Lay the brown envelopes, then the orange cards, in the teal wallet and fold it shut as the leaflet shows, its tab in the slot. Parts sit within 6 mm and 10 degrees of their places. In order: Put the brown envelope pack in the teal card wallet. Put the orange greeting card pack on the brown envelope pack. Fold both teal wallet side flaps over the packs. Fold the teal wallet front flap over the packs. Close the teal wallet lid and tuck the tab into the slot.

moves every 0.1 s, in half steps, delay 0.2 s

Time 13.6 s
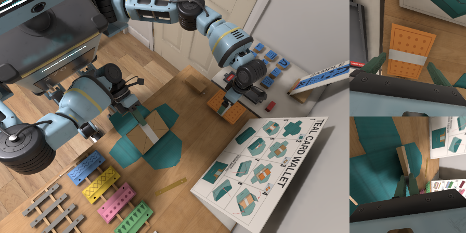C566 R482668313554567449549426455010e421615273 L571672340500600500432500426110e523611401

R494510506e503508503 L501514498
R488518511e505514504 L500514500
R483524516e508514509 L500508500500500500460
R483528516e510500516 L500500500498500499460
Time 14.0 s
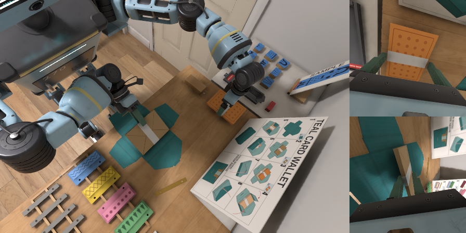C566 R481670314554567449550426455025e422615274 L570675340500600500432500426110e523612400

R485532514e513492521 L499504502500500500490
R488532513e510498514 L500502500500500500490
R486532510e508512509 L500500500500500500490
R483520514 L494478498500500500490
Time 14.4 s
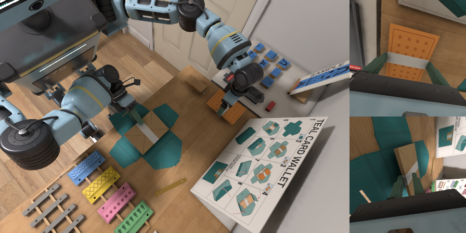C566 R478676318554567449549426455025e424615276 L570676340500600500432500426103e523612401

R478502516 L487452494500502500500
R469476505e498466501 L470444489500510500500
R462456488504500501513e482438484 L453454484500522500500
R462460466515498505500e454452446 L428474474500538500500
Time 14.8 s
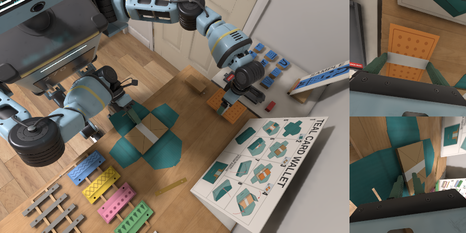C566 R474680320554567449550426455025e425617278 L569671340500600500432500427103e523610401

R468474448526496510526 L409492464500552500500
R472490433537492515500 L398502458500560500500
R476500426545490518523 L397504460499560502500
R478502422549490519500 L396500462499560502500e496488486
